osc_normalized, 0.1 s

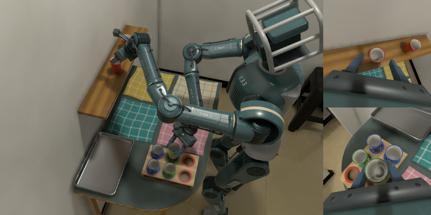R 342 182 869, 41 49 -77, 77 -63 1, 55. L 654 -31 1193, 59 -27 -76, -41 -91 1, 73. Base. Camera 239 876 2064, 14 -61 -78, -97 -26 2

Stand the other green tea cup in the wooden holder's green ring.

[-0.006, -0.002, -0.009, 0.000, 0.000, 0.000, 0.07, 0.009, -0.002, -0.014, 0.000, 0.000, 0.000, -0.32, 0.000, 0.000, 0.000]
